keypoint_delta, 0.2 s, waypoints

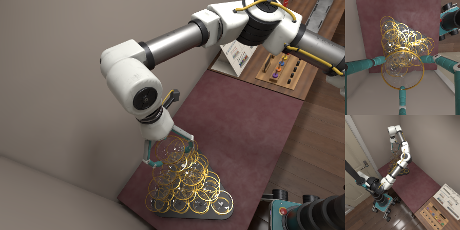R -125 566 240, 0 100 0, 39 0 -92, 80, tips 0 -46 199, 40 23 199, -40 23 199. Base. Camera 1069, -17 83 53, 98 20 0

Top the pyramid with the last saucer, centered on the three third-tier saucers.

R500514501505501487494500513t500514498i479488496m521488496 B500500500
